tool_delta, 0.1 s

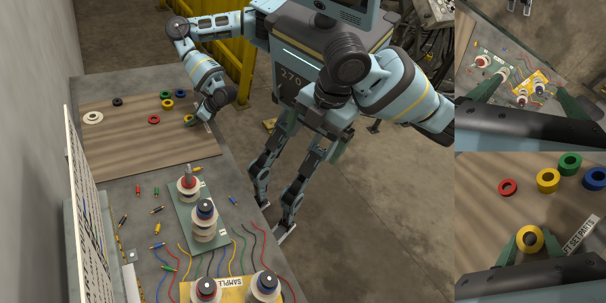R -73 907 989, -63 77 15, 25 1 97, 48. L 230 496 493, 0 100 0, 69 0 -72, 110. Base. Camera 1755, 6 74 67, 100 -9 0

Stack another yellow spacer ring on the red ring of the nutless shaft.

R500499499500500500490 L500500500 B500500500
